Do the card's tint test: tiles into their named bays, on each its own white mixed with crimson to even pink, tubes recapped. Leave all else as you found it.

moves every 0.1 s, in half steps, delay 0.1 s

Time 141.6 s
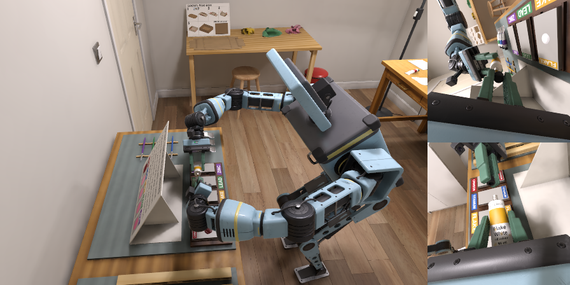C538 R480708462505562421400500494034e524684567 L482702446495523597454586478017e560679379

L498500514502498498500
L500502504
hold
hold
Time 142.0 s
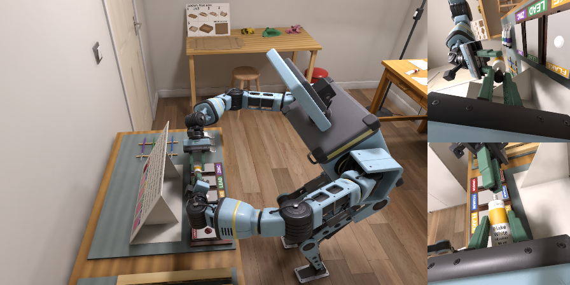C538 R480708462505562421400500494034e524684567 L481702449494520598459589479017e559680380

L501502506
L501504512
L500504516
L500504516
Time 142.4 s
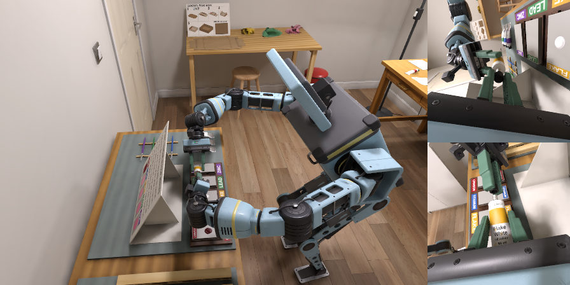C538 R480708462505562421400500494034e524684567 L481703451494520598459589479017e559680381

L500504514
L499502512
L499502508
L499502506
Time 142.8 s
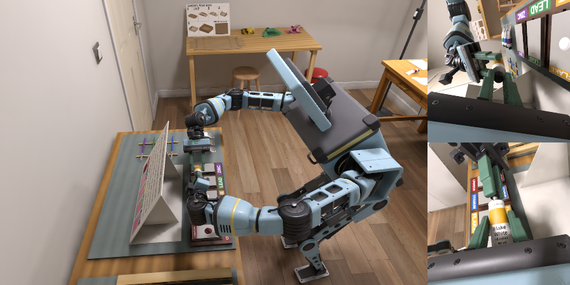C538 R480708462505562421400500494034e524684567 L481703454494520598459589479017e558681382

hold
L500500502499502508500
L500500502497510548500
L500500502494518590500e498512498
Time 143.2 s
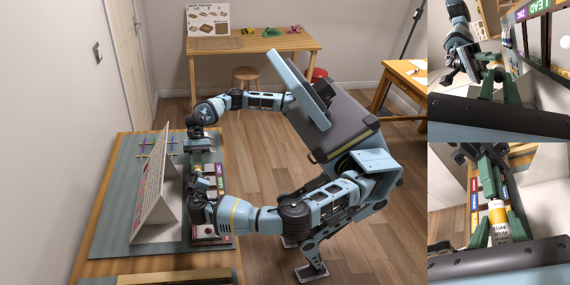C538 R480708462505562421400500494034e524684567 L481704455494520598452585480017e558681382

L500500500494522608500
L500500502493524614500
L500500502493524614500
L500502502493524614500
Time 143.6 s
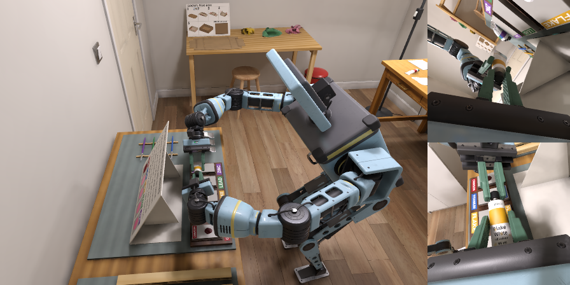C538 R480708463505562421400500494034e524684567 L481703455494520598403522490017e559685381

L500502500493524614500
L500500500493524614500e504518498
L500500502493524614500
L500500502493524614500
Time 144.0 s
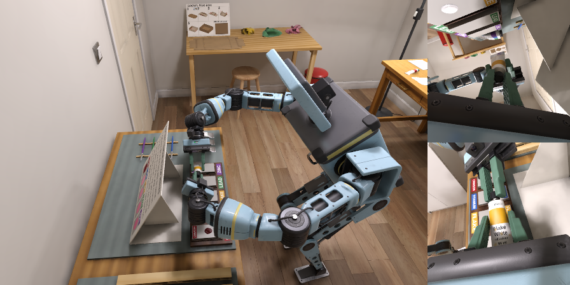C538 R480708462505562421400500494034e524684567 L481704455494520598427433509017e559691381

L500500502493524614500
L500500502493524614500
L502500502493524614500e502518502
L502502502493524614500
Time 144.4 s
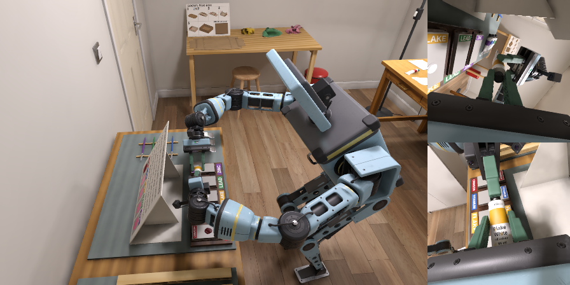C538 R480708462505562421400500494034e524684567 L481704455494520598494402520017e559695382

L500500502493524614500
L500502502493526614500
L500502502493524614500
L500500502493524614500e499514506
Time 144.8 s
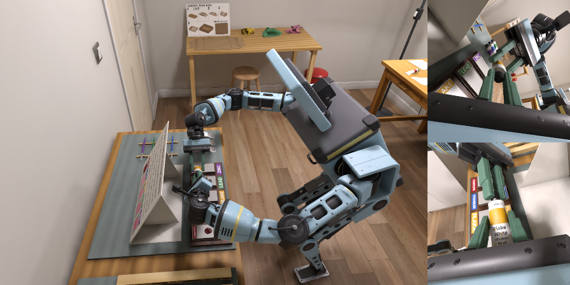C538 R480708463505562421400500494034e524684567 L481704455494520598573434518017e559699383

L500500500493524612500
L500500502493524614500
L500502502493524614500
L500500502493524614500
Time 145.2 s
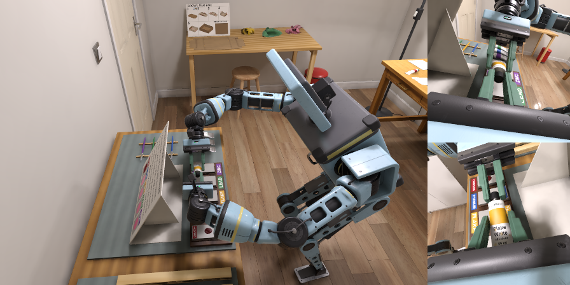C538 R480708462505562421400500494034e524684567 L481704455494520598597524501017e559704385

L500500502493524614500
L500500502493524614500
L500500502493524614497e499510508
L500500500492522606500
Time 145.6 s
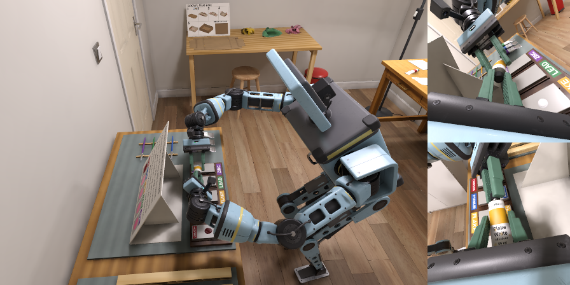C538 R480708463505562421400500494034e524684567 L481704455494520598554583487017e559707387

L500500500494514566500
L500500500499506524500
hold
hold
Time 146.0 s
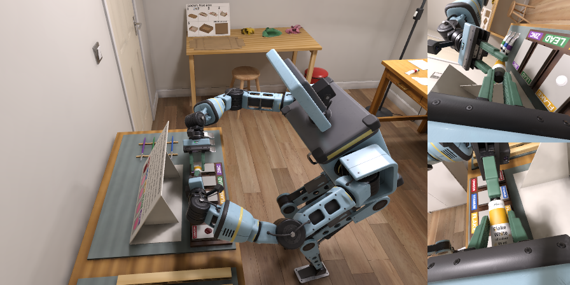C538 R480708462505562421400500494034e524684567 L481704455494520598515597481017e559708388

hold
hold
L500500502500500500506
hold
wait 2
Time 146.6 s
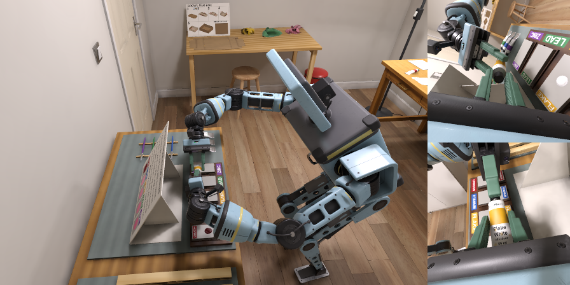C538 R480708462505562421400500494034e524684567 L481704455494520598515597481023e559708388

L500500500501494474500
L500500500504484428500
L500500498506478398500
L500500498507476388500
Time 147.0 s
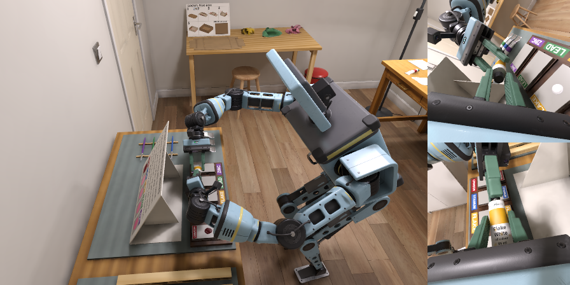C538 R480708462505562421400500494034e524684567 L481704455494520598549586486023e559707387

L500500500507476386500
L500500500507476386500e499478488
L500500500507476386500
L500500498507476386500
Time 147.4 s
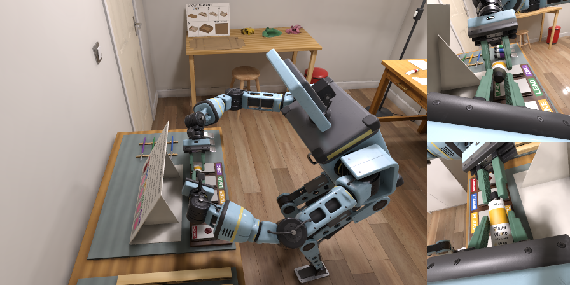C538 R480708462505562421400500494034e524684567 L481704455494520598596529500023e559704385

L500500500507476386500
L500498500507476386500
L500500500507476386500
L500500500507476386500
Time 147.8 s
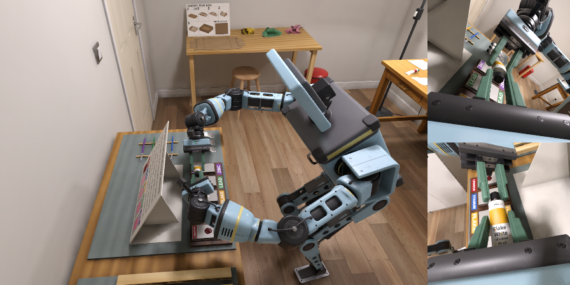C538 R480708462505562421400500494034e524684567 L481704455494520598583447516023e559701383

L500500500507476386500
L500500500505476386500e501472492
L500500500505476386500
L500500500507476386500
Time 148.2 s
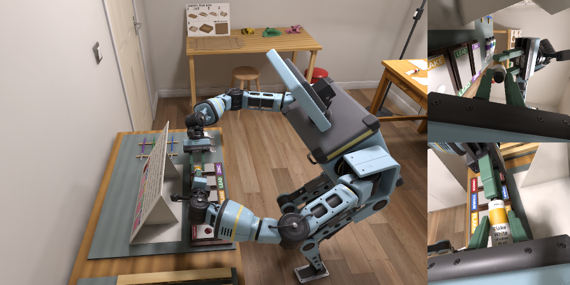C538 R480708462505562421400500494034e524684567 L481704455494520598511403521023e559696382

L500502500507476388500
L500500500507476386500
L502498500507476386500
L502500500507476386500e498472498
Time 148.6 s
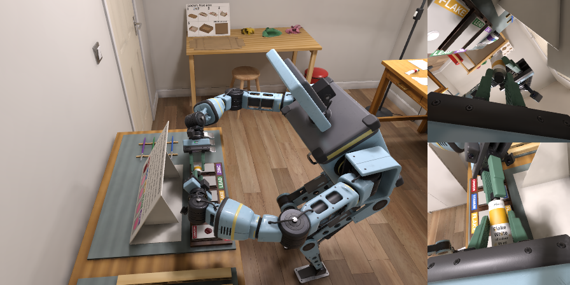C538 R480708462505562421400500494034e524684567 L481704455494520598423437508023e559691381

L500500500507476386500
L500500500507476388500
L500502500507478386500
L500500498507478386500
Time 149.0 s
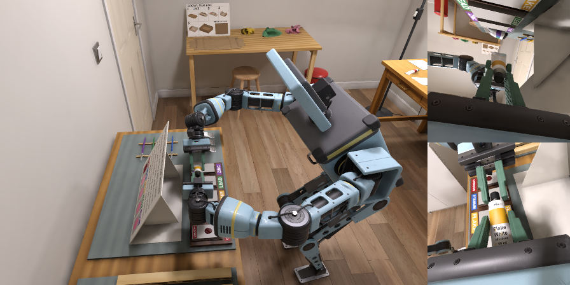C538 R480708462505562421400500494034e524684567 L481704455494520598400506492023e559686381

L500500500507476386500
L500500500507476386500
L500500500504482412500
L500500500501492458500
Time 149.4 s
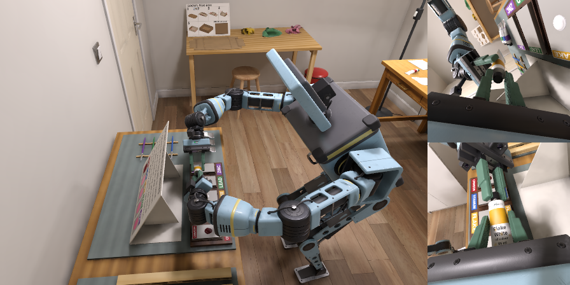C538 R480708462505562421400500494034e524684567 L481704455494520598442579480023e558682382

hold
L500500500
hold
L500500500500500500497
L500500500500500500496
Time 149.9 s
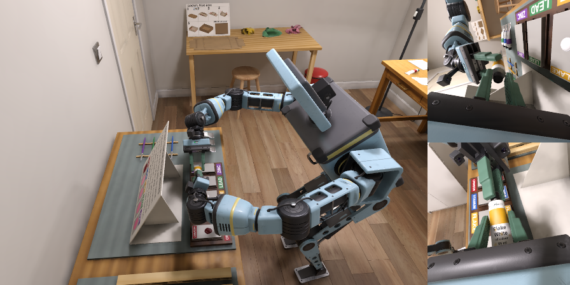C538 R480708462505562421400500494034e524684567 L481704455494520598459589479023e558681382

hold
L500500500500500500497
hold
hold
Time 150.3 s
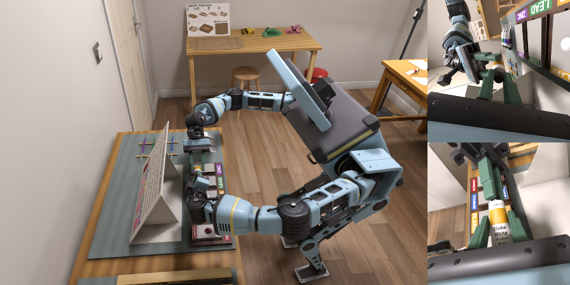C538 R480708462505562421400500494034e524684567 L481704455494520598459589479017e558681382

L500500500499504526500e500498498
L500500500496514572500
L500500500494522606500
L500500500493526616500
